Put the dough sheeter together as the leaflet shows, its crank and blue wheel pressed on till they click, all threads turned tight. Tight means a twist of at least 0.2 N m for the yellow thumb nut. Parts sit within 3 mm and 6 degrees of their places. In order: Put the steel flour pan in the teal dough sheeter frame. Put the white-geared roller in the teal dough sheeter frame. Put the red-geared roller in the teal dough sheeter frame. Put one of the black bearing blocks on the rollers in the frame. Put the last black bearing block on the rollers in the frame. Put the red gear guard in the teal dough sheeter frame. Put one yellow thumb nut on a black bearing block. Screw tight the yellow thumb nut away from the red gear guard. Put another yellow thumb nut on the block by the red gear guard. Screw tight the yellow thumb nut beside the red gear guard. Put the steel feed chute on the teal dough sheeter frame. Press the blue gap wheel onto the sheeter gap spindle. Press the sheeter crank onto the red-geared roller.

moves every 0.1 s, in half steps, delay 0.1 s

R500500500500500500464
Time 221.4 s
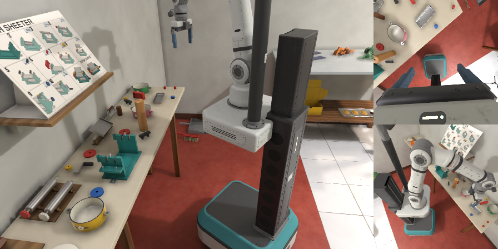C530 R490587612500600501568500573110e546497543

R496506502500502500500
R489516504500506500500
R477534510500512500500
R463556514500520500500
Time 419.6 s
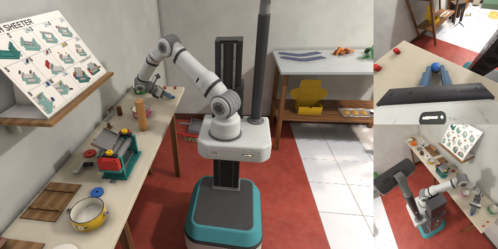C530 R464675639573557536544500410018e474577574

hold
hold
R500494500
R500482500
R494472488494498501500
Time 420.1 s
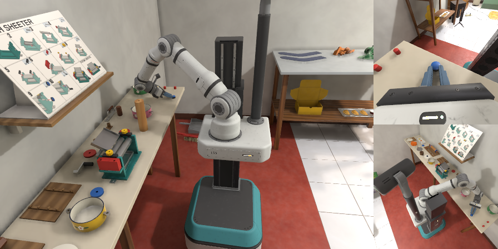C530 R464673639573557536544500410015e474576574

R484468469489498501500
R468466441481496505500
R454464414471496507500
R444460394463494511500
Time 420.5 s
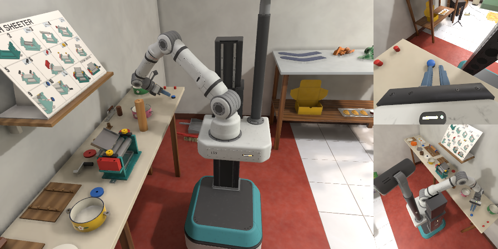C530 R459667629571564531547490412015e475570567

R436460382459492513500
R431462375457490515500
R431466372457490515500
R429472371456490516500
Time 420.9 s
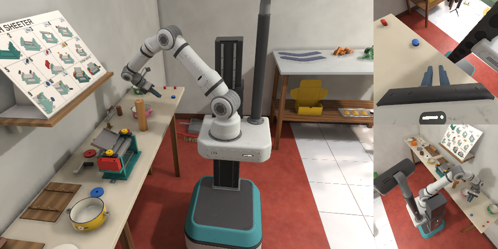C530 R447660608564575518553474420015e476564559

R426478371458490517500
R425486370458490520500
R426496369458488520500
R426504369458488523500
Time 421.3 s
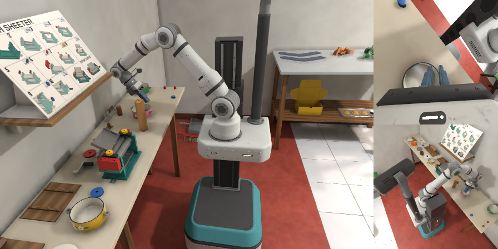C530 R433656582553585500563460434015e476560550

R426512369457486525500
R430518367459488526500
R436524366459486529500
R444526362461488530500
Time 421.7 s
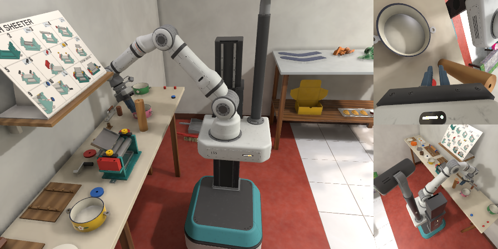C530 R419658556540589480576455452015e473560543

R454528360464488532500
R468528358467488535500
R485526359467486541500
R505522373468488546500
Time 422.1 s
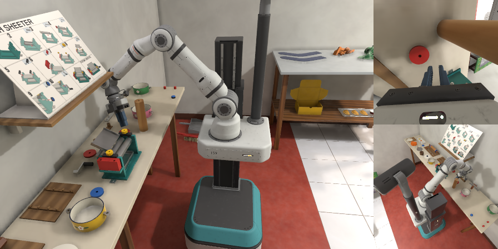C530 R410664525520589459590467472015e474558534

R524516391470490550500
R534510417477492548500
R533506439483494540500
R524506458490496528500
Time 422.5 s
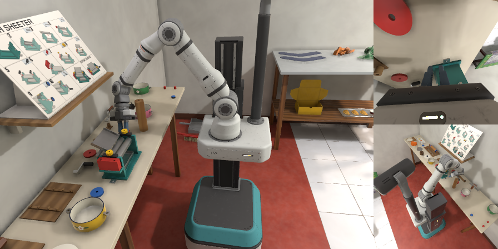C530 R415667508498585447598491482015e481552530

R512504469493498515500
R503500480
R502500491499500502500
hold
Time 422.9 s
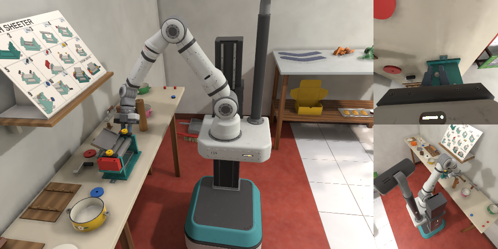C530 R417667502490582443599500483015e485549528

hold
hold
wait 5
R501494511500500500528
R504486524
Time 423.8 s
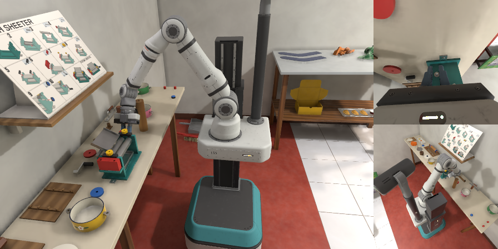C530 R417667502490582443599500483015e485549528

R510462539510502498500
R518438548521506493500
R526412554536512490500
R531398561545516485500
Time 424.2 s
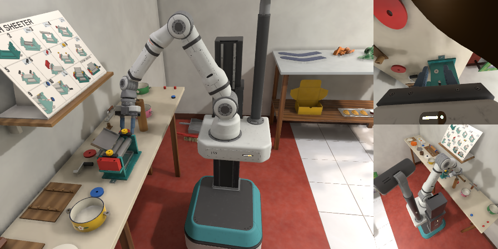C530 R420658510491587451598499480043e491546529

R536390567554520484500
R538394577555522483500
R544408592553524481500
R546426609550526479500
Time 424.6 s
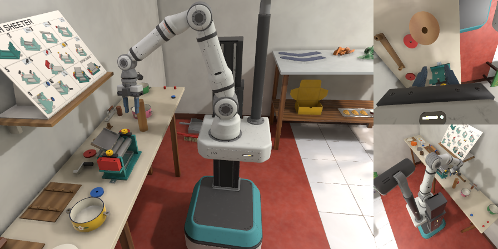C530 R427637524496599485594498466043e511538525

R547456627543526478500
R548484638534524476500
R546514644524522476500
R544532643520520475500
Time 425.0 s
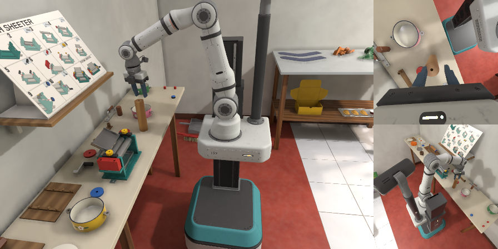C530 R437630553513598512585495448043e514537527

R542546639517518475500
R537554635517518475500
R536560634517520475500
R534562633520520475500
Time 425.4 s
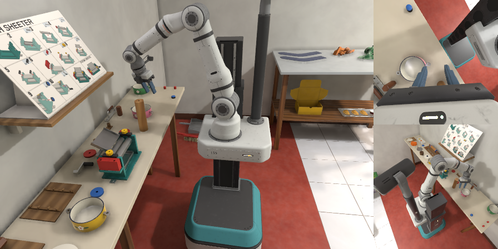C530 R444638577528594519578489438043e507540533

R533566632525520472500
R531566630529520470500
R530568629534522471500
R529566626535520472500
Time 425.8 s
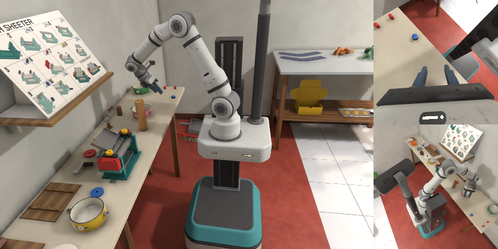C530 R452652606551581530564488424043e488551550

R528564618536518475500
R526558608533514475500
R521548592526512480500
R516540572520508485500
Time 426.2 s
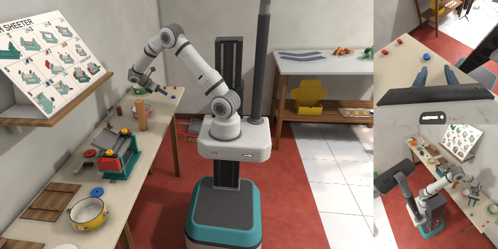C530 R456662626565565539554496416043e479563561

R511528550513506490500
R507518529509502495500
R504508514505500497500
hold
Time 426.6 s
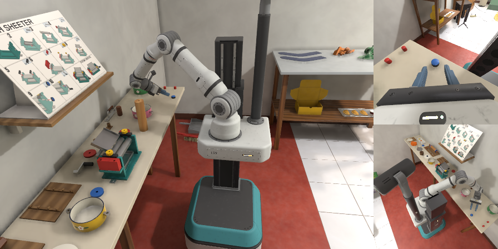C530 R458667635570558541551500414043e474572568

hold
hold
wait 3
R507506503
R514512508500502500500
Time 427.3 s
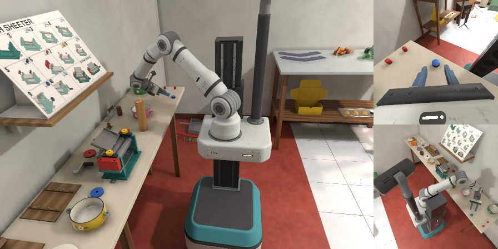C530 R459667635571557542551500414043e474572569

R526520516
R531524519
R533526519
R532524518
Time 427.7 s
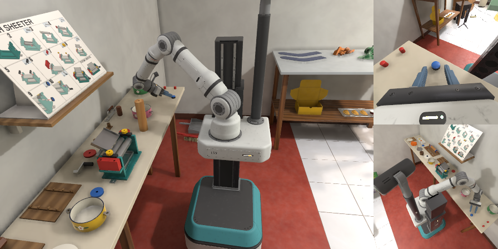C530 R463671638571557541550500414043e474573571

R524520514
R518514509
hold
hold
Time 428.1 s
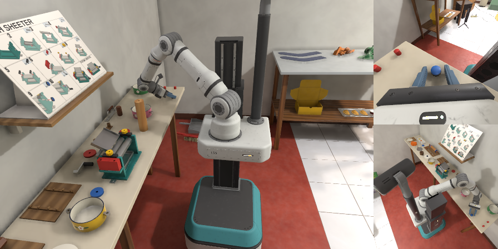C530 R468675641571557541550500414043e476574574

hold
R500500500500500500472
R500500500
hold
hold
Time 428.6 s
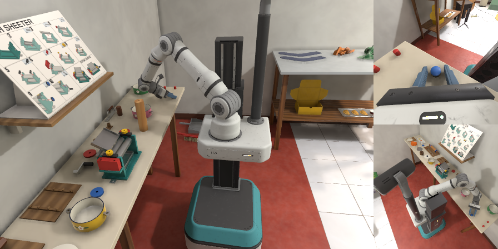C530 R469675641571557541550500414037e476574574

hold
hold
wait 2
R500488500
R498476496499500502500
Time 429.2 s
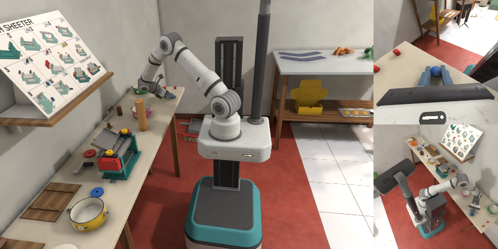C530 R468675641571557541550500414026e476574574

R488468480493500502500
R474466456485498503500
R455464425475496506500
R442462402467494509500
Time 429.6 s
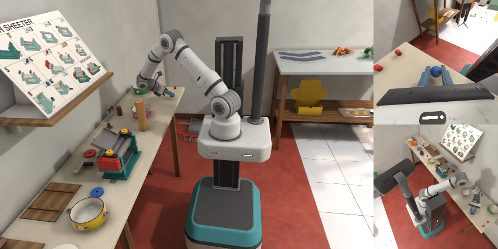C530 R466670637570560539551496414026e477570571

R432462386463494511500
R428462378459494513500
R425462373456492513500
R423464372457492515500
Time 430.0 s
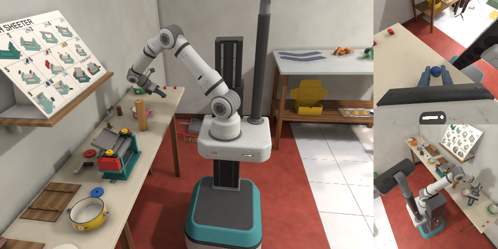C530 R453663616564572526556480419026e478563560

R423472372457490515500
R422480370456490516500
R420488369457490519500
R420496369458490520500
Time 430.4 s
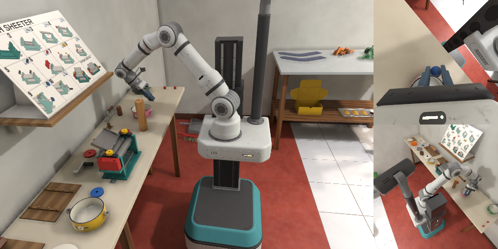C530 R438657591555583508564465432026e478559551

R422506368457488522500
R424514367458488523500
R429522366459488526500
R434526362460488527500
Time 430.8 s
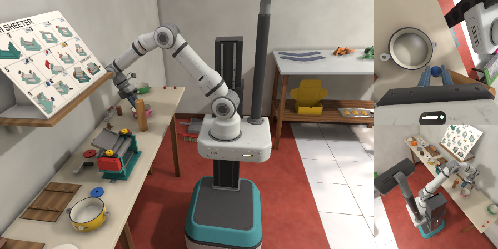C530 R423657565543590487575457449026e475559544

R444528360462488528500
R453528357463488530500
R472526357466490536500
R492524360466490542500
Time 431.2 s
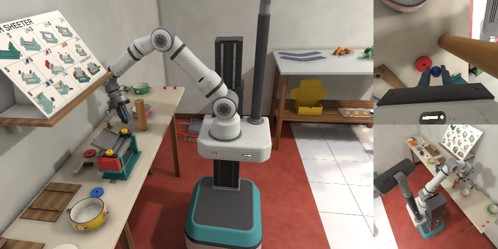C530 R410663533526590465588463469026e472559535

R515518376468490549500
R529516397471490549500
R535510425478492544500
R531506445485496534500
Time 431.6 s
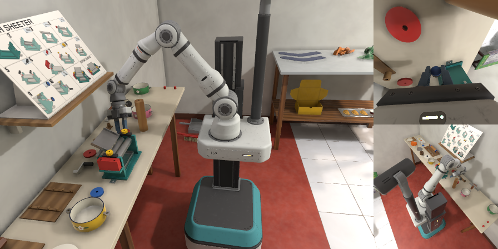C530 R412666512503586450597484480026e479553531

R520504462491498521500
R510502475496498512500
R501502486
R501500496500500500500
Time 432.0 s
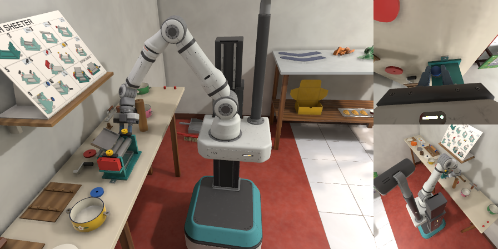C530 R416667503490582443599500483026e484550529

hold
R500500500
hold
hold
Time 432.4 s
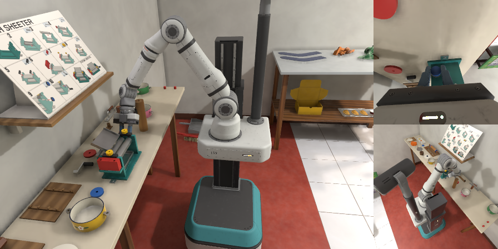C530 R416667502490582443599500483026e484550528

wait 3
R501500498
R504502495
R506502492
R503502490499500502500
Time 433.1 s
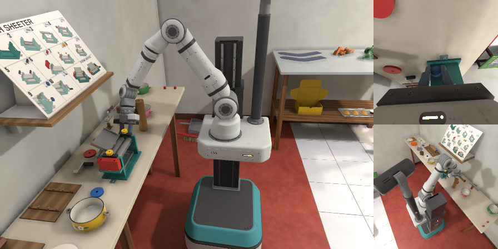C530 R417668502490582444599500483026e484549528

R499500489
R497500487
R497500487
R497500487
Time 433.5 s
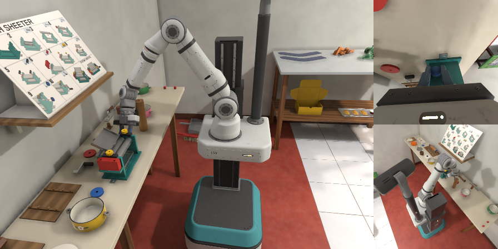C530 R417668499490582443599501483026e484549527

R497500487
R499498489
hold
hold
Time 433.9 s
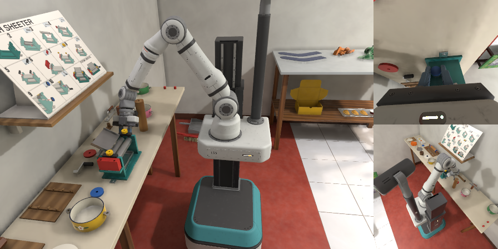C530 R417668498490582443599501483026e484550526

R499500494
R498500493
R498500490
R497500485
R498500480
R496500476
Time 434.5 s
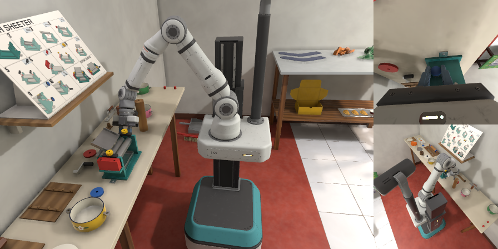C530 R417668498490582444599501483026e484549526

R495500471
hold
R496500476
R499500492
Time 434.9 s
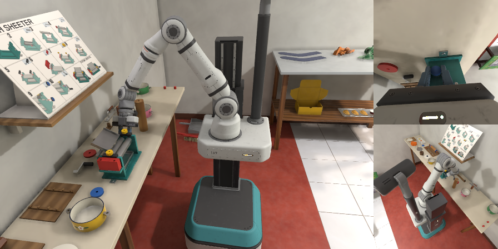C530 R416668497490583445599500483026e484549525

R500500503
R501500506
hold
R501500506
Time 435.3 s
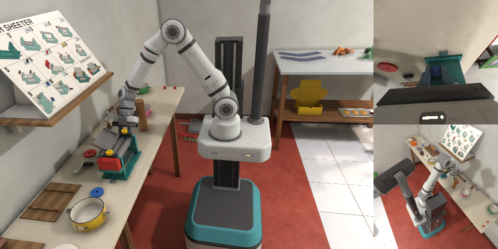C530 R416668497490582443599500483026e484549526

hold
hold
R500500500
hold
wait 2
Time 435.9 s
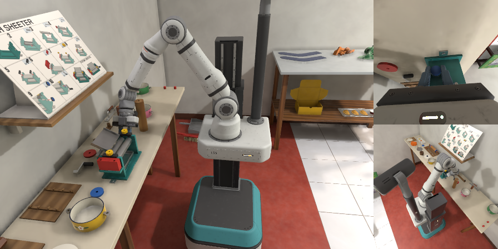C530 R416668497490582443599501483026e484550526

R500500500500500500511
hold
hold
hold
hold
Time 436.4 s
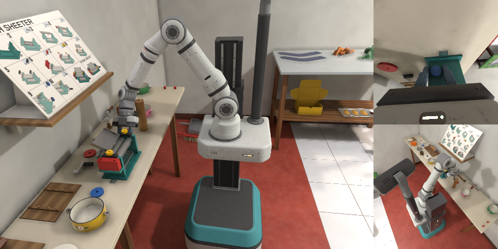C530 R417668497490582443599500483037e484550526

hold
R501496506
R502488517
R505476529502500501500
R503460541505500504500
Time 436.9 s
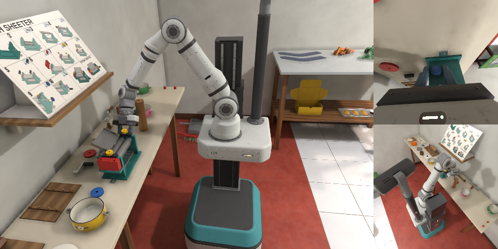C530 R417666499490582443599501483037e485549526

R495450545515498510500
R477446541535498520500
R462450528551496529500
R452454515561496533500
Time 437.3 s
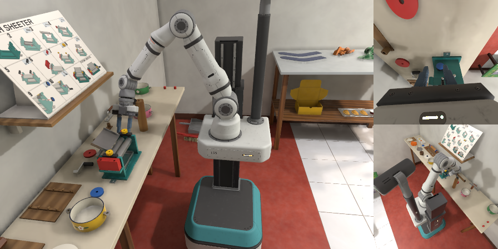C530 R414657507482588456598513485037e493544527

R450458508562496532500
R455464502554496528500
R461468497548498523500
R465474495542498518500
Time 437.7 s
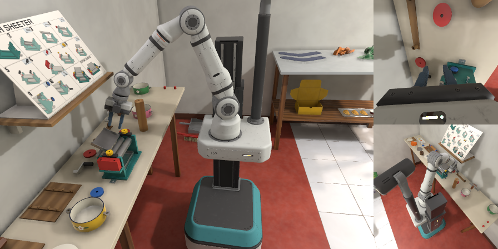C530 R405649508464593491593536498037e502541520

R463472491542498518500
R464472487545500518500
R459468477550500517500
R451462466560502518500
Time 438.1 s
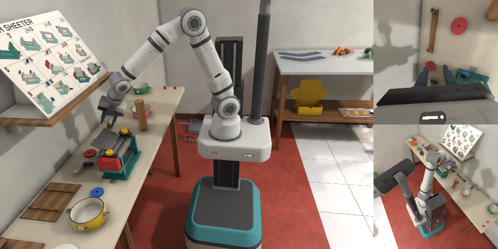C530 R397642505452585522588546513037e501542513

R440456447567504518500
R436458426569508517500
R439470410564512510500
R442492400553514501500
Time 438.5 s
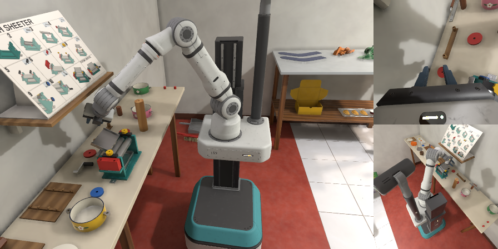C530 R385635491447562557584545530037e488551496

R448520399539518493500
R456550405520522485500
R464576420502524478500
R473594435485524470500
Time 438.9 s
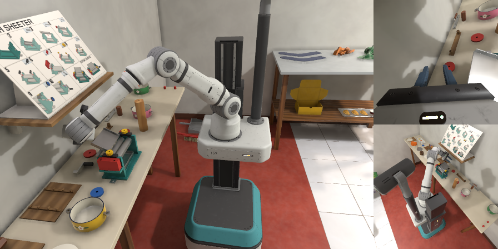C530 R377640474458554573590534526037e475568481

R479600450474526466500
R483596463462526464500
R489582476459524467500
R494558488461520471500
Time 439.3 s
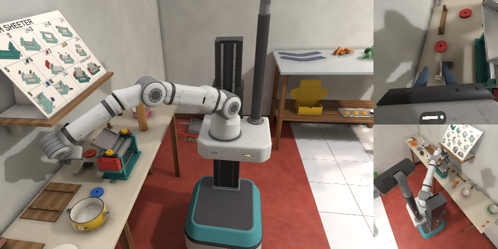C530 R373660464486574566599515504037e460593473

R498540496469514478500
R499524502478510485500
R499512502486506492500
R499504502
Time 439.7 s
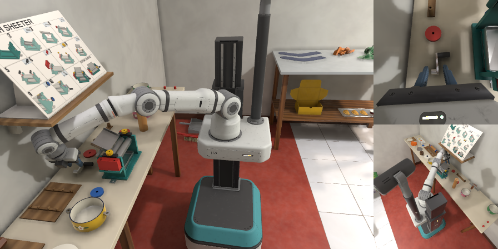C530 R373667464503586551600501493037e453604476

hold
hold
hold
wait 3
R503508503500500500486
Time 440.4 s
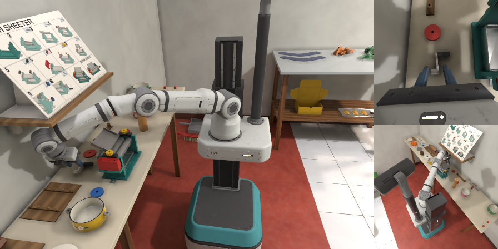C530 R372668464504587550600500493037e452605477

R505516507
R507526513
R506530518
R503530518
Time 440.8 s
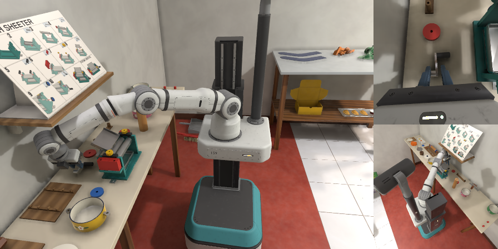C530 R374672466504587550600500493023e453602478

R502524514
R501514508
hold
hold
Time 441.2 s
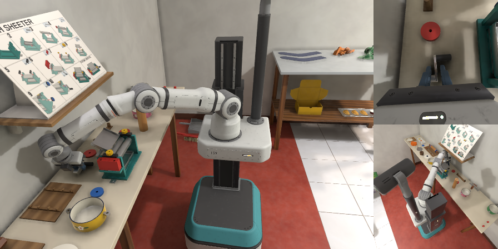C530 R374676468504587550600500493023e453602479

hold
R500500500500500500477
hold
hold
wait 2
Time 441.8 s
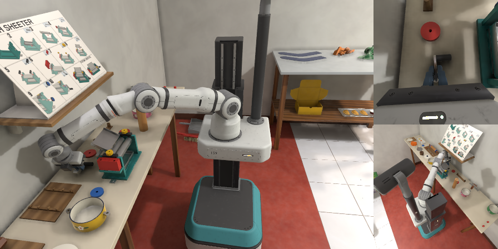C530 R374676468504587550600500493005e453602479

hold
R500496500
R500486500
R500470500503500500500
R503448497511492499500
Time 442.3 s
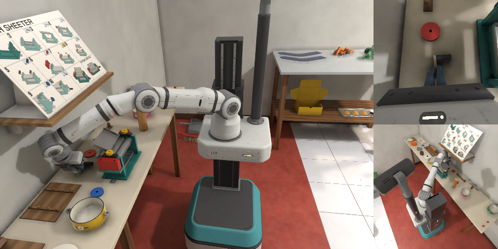C530 R374674468504587550600500493005e453601479

R508430493524482499500
R513420493539468496500
R517420498552458493500
R520424511553452491500
